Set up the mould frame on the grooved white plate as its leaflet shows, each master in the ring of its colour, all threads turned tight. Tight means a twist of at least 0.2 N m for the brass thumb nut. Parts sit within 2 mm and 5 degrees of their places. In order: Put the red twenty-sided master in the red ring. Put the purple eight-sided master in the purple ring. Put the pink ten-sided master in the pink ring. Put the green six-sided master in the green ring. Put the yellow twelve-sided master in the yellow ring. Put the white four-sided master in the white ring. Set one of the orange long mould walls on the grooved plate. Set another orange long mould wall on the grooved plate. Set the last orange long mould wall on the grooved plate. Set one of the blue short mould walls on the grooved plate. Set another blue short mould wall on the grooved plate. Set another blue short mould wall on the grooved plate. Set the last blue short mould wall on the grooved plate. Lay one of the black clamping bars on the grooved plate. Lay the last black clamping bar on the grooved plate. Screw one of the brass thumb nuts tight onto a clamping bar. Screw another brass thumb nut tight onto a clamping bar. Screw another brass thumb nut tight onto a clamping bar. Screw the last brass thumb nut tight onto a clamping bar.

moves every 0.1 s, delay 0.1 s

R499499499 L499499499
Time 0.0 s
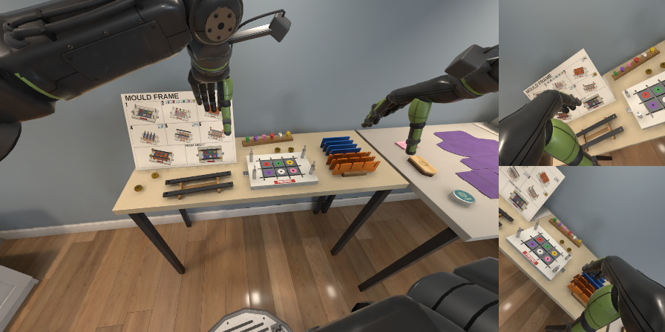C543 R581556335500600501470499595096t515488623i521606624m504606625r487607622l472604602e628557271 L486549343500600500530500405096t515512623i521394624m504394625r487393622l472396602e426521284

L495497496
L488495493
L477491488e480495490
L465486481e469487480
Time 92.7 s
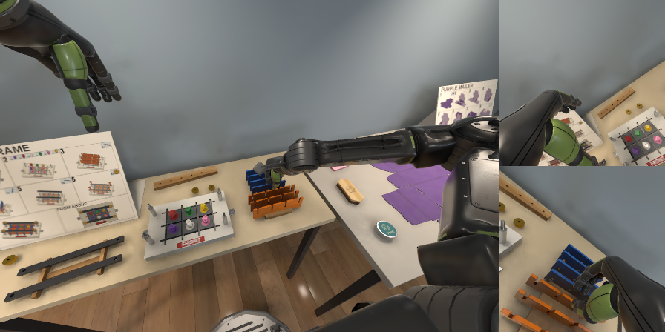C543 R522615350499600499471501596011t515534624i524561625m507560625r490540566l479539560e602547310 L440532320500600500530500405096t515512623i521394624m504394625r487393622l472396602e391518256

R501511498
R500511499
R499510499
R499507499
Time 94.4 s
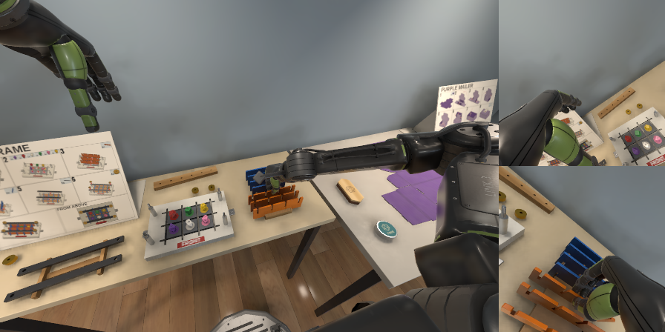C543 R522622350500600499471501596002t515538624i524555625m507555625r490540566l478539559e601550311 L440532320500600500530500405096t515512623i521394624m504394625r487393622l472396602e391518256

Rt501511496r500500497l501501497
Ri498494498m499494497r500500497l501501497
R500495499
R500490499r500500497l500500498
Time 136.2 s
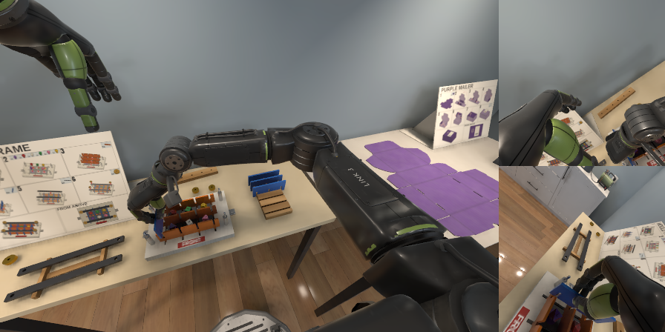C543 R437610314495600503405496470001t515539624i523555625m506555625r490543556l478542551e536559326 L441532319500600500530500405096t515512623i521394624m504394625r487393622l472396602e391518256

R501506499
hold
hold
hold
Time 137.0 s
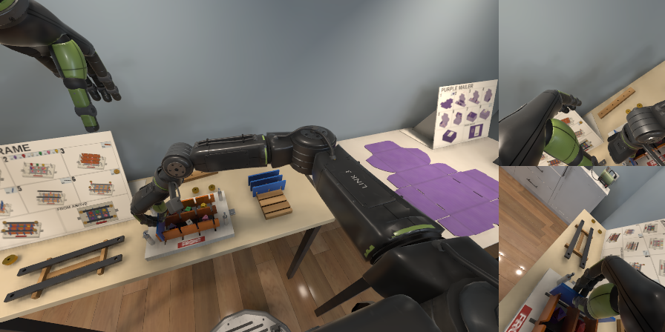C543 R437614314495600504404496471001t515539624i523555625m506555625r490543556l478542551e536560326 L441532319500600500530500405096t515512623i521394624m504394625r487393622l472396602e391518256

R501502499
R501503500
R501505500
R501508499
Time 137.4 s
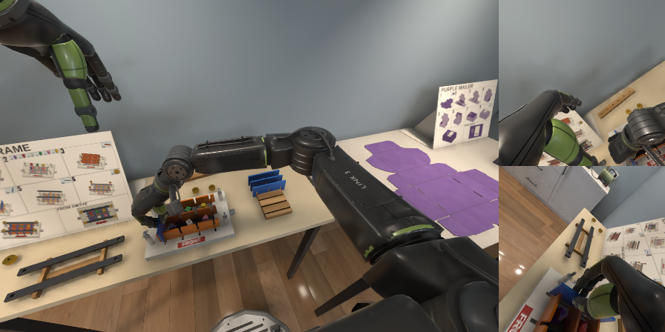C543 R436615315495600504404496471001t515539624i523555625m506555625r490543556l478542551e536561326 L441532319500600500530500405096t515512623i521394624m504394625r487393622l472396602e391518256

R501506499
R501503499
R502502499
R502502499
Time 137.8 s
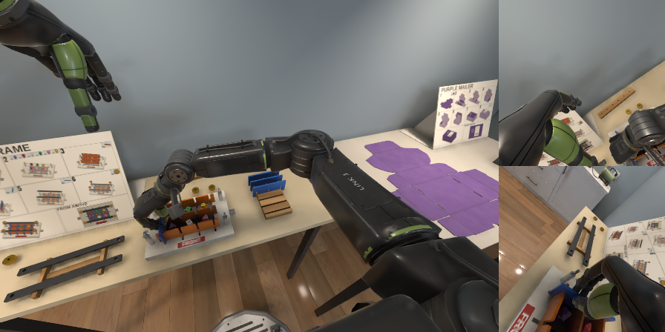C543 R436618314495600504404497471001t515539624i523555625m506555625r490543556l478542551e536563325 L441532319500600500530500405096t515512623i521394624m504394625r487393622l472396602e391518256

R501503500499500500500
R501504500
R501505500499500500500
R501504500499500500500
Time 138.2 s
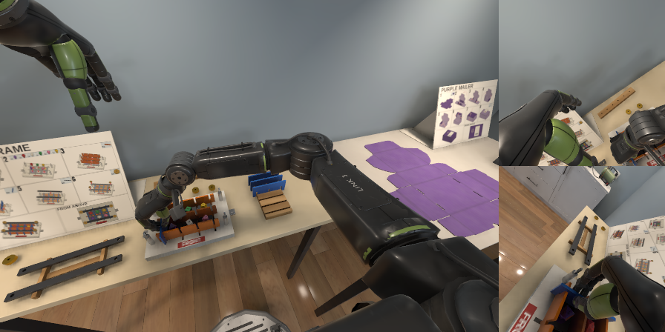C543 R437620314495600503404496471001t515539624i523555625m506555625r490543556l478542551e536564325 L441532319500600500530500405096t515512623i521394624m504394625r487393622l472396602e391518256

R501502500
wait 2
Rt501507498i500496499m500495498
Rt500503499i500499499m500498499
Rt500499500i500501500m500501500
Rt500497500i500503500m500503500
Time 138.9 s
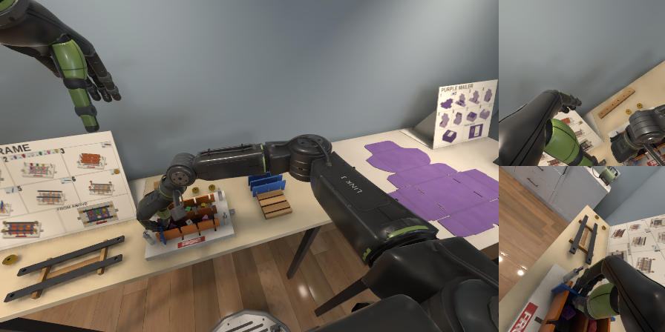C543 R437621315495600502404496471002t515538624i524555625m506555625r490543556l478542551e536566325 L441532319500600500530500405096t515512623i521394624m504394625r487393622l472396602e391518256

R501499499t500496500i500504500m500505500
hold
Rt500497500m500502500r500498502l500499501
Ri500501500r500499504l501498505
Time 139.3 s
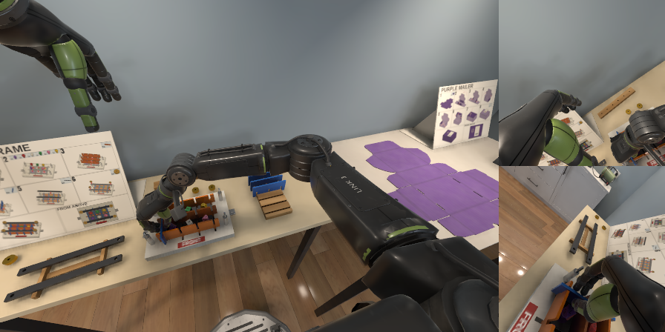C543 R437622315495600502404496471010t514535624i524559625m506560625r490543556l478542551e536566325 L441532319500600500530500405096t515512623i521394624m504394625r487393622l472396602e391518256

R501498499i500501500l500499504
R501491499r500499506l500500504e500492501
R502483500500501500500l500499504
R509476506500505500500r500499505l501499504
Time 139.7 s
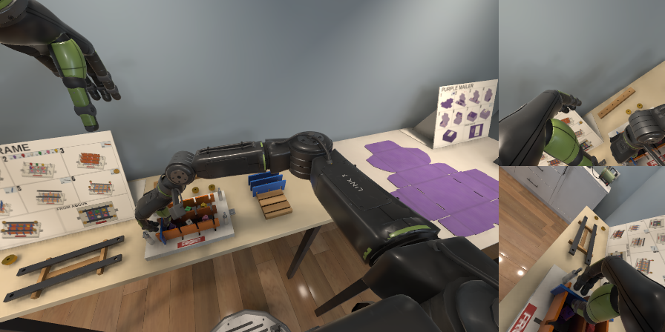C543 R436619315495600502404496471012t514533624i524560625m506560625r490541562l478540556e536564325 L441532319500600500530500405096t515512623i521394624m504394625r487393622l472396602e391517256

R517474512499510500500r500500502
R524482516499514500500r500500502
R528492520499516499500l500500501
R530497521499517499500
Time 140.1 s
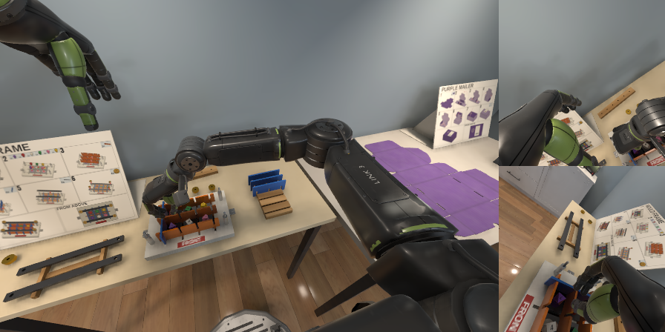C543 R444610320496600502401496488012t514533624i524560625m506560625r490540566l479539559e544557327 L441532319500600500530500405096t515512623i521394624m504394625r487393622l472396602e392517256

R530498521499518500500e529490501
R530498521499518500500
R530497521499518499500
R530498521499517499500
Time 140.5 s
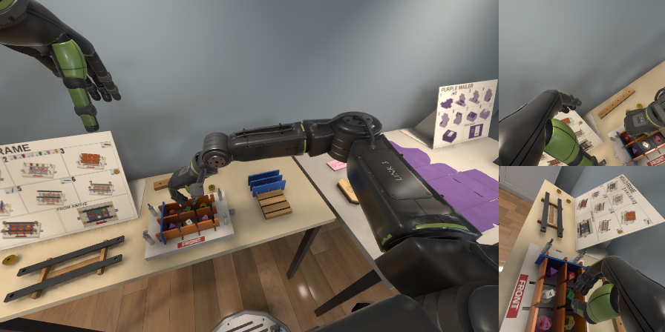C543 R457610330497600501401497515012t514533624i524560625m506560625r490540566l478539560e557553328 L441532319500600500530500405096t515512623i521394624m504394625r487393622l472396602e391517256

R529497521500517500500
R529497521500518499500
R530497521499518499500e520496496
R529498521499517499500e522494495
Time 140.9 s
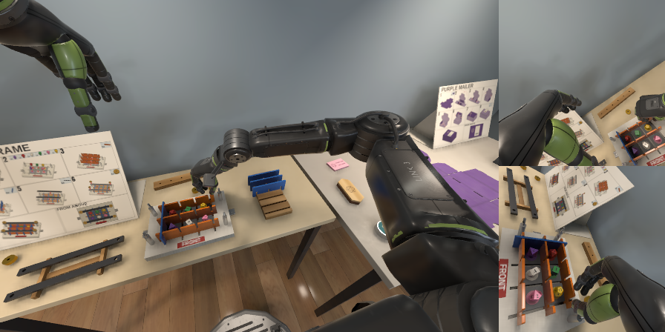C543 R470609340498600501409498541012t514533624i524560625m506560625r490540566l478539560e568553326 L441532319500600500530500405096t515512623i521394624m504394625r487393622l472396602e391518256

R529498521500517499500
R529498520500518499500
R529496520500518500500
R529497521499518500500
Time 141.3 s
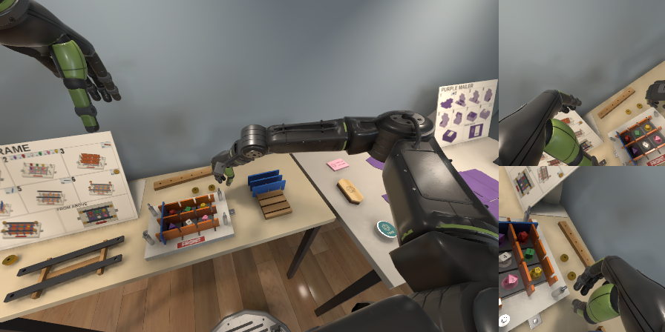C543 R483609349498600500423499564012t514533624i524560625m506560625r490540566l478539560e577551324 L441532319500600500530500405096t515512623i521394624m504394625r487393622l472396602e391518256

R529498521499518499500
R529498521500517499500
R529497521500517499500e511496495
R529497520500518499500e511496495
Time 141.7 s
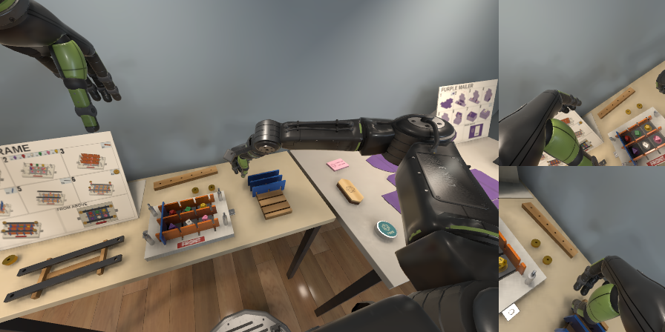C543 R496608359499600499443500582012t514533624i524560625m506560625r490540566l478539560e584552321 L441532319500600500530500405096t515512623i521394624m504394625r487393622l472396602e391518256

R529498520500518499500e508497496
R527505519500516499500
R524511517500514499500
R514515509500508499500
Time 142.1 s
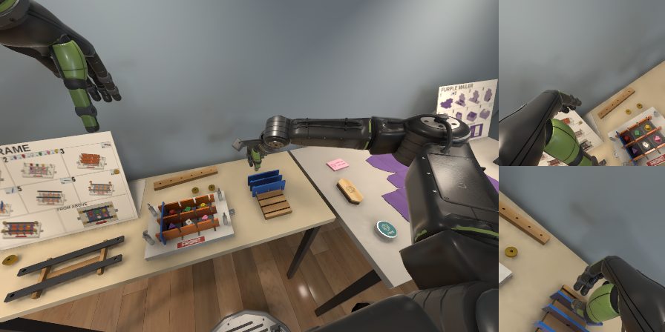C543 R508610368499600499466501594012t514533624i524560625m506560625r490540566l478539560e588551319 L441532319500600500530500405096t515512623i521394624m504394625r487393622l472396602e391518256

R505515502500503500500
R500509499
hold
hold
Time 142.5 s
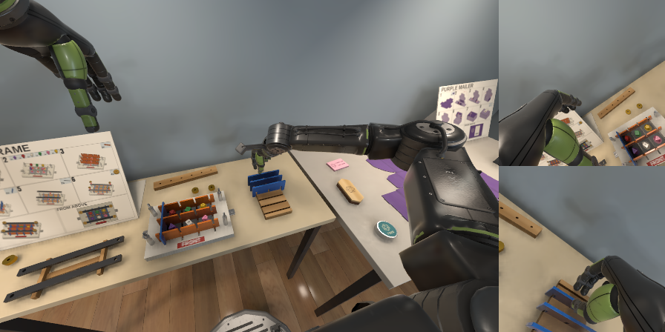C543 R510615370499600499471501596012t514533624i524560625m506560625r490540566l478539560e589554319 L441532319500600500530500405096t515512623i521394624m504394625r487393622l472396602e391518256

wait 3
R498498499
hold
hold
R500499499
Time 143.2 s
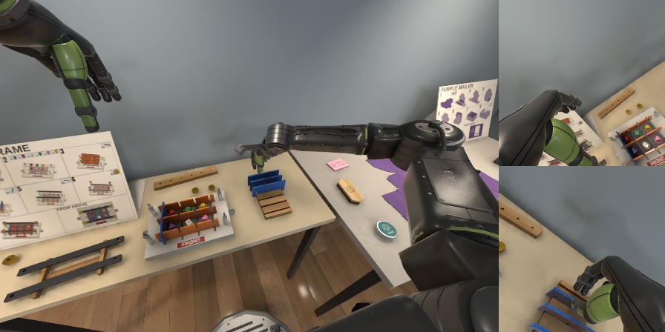C543 R510615370499600499471501596012t514533624i524560625m506560625r490540566l478539560e588554319 L441532319500600500530500405096t515512623i521394624m504394625r487393622l472396602e391518256

hold
R500500499
R500504499
R500509498501500500500
R500512498
R500512499
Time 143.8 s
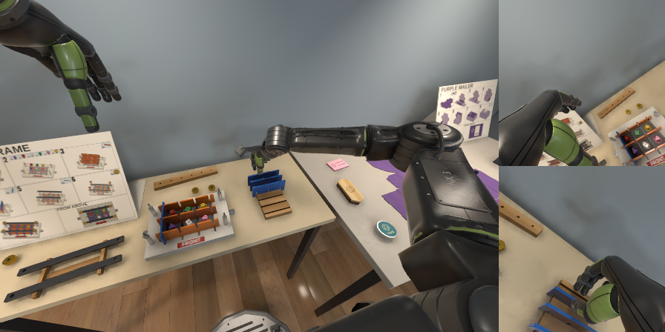C543 R510617370499600499471500596012t514533624i524560625m506560625r490540566l478539560e588555319 L441532319500600500530500405096t515512623i521394624m504394625r487393622l472396602e391518256

R500510499
R500506499
R500503499
hold
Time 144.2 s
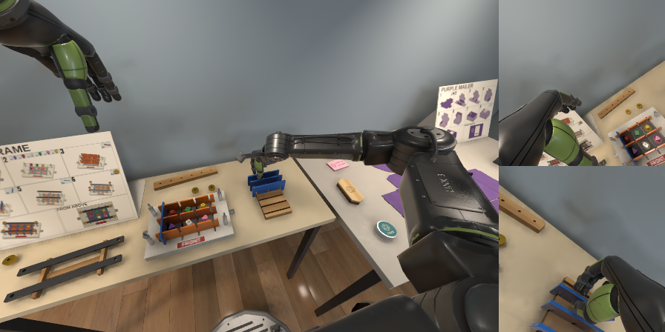C543 R510622370499600500471500596012t514533624i524560625m506560625r490540566l478539560e588557319 L441532319500600500530500405096t515512623i521394624m504394625r487393622l472396602e391518256

hold
hold
R500499499t501505500i500495500m500495500
R500500499
Rt500505500i500495500m500495500
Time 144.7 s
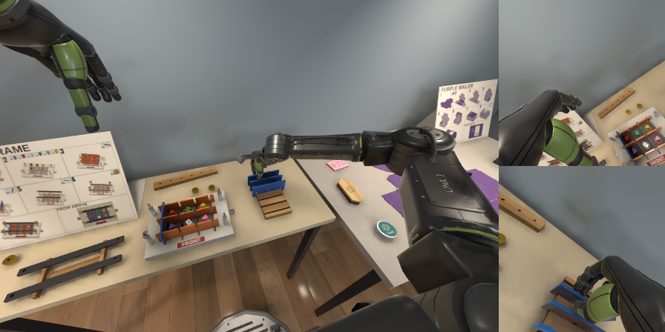C543 R510622370499600500471500596007t515536624i524558626m506558626r490540566l478539560e588557319 L441532319500600500530500405096t515512623i521394624m504394625r487393622l472396602e391518256

Rt500505500i500495500m500495500
Rt500499500i500495500m500499500
Rt500504498i499498499m500498498
Rt501509496i499498498m500497497r500500498l501500498
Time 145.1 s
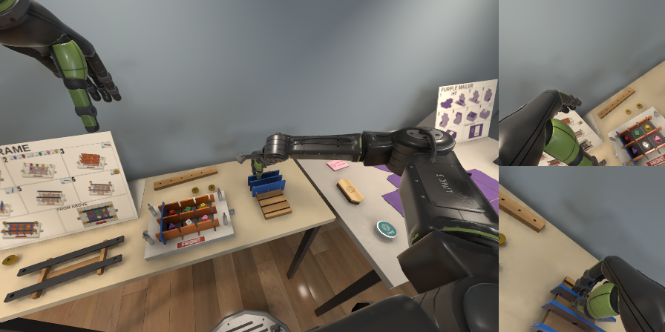C543 R510622370499600500471500596003t515536625i524554626m506555626r490540566l478539560e588557320 L441532319500600500530500405096t515512623i521394624m504394625r487393622l472396602e391518256

Rt501514495i499497497m499495497r500500497
Ri499496498r500500497l501500497
R500498499t501511497i499495498r500500497
R500494499r500500497l501500497
